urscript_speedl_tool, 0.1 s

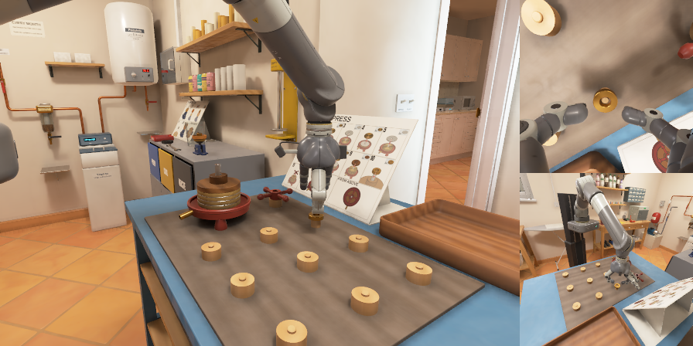R 137 261 709, 1 100 2, 13 -2 99, 42, tips 0 -36 158, 30 123 158, 0 30 159, -30 123 158. Base. Camera 324, 0 24 97, 100 1 0

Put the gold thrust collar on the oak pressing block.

speedl(in_tool([0.001, -0.002, 0.071, 0.00, 0.00, 0.00]), a=5)
rq_move(187)
set_thumb([0.000, 0.031, -0.006])
set_index([0.000, 0.000, 0.000])
set_middle([0.000, -0.048, 0.002])
set_ring([0.000, 0.000, 0.000])
set_base([0.000, 0.000, 0.00])
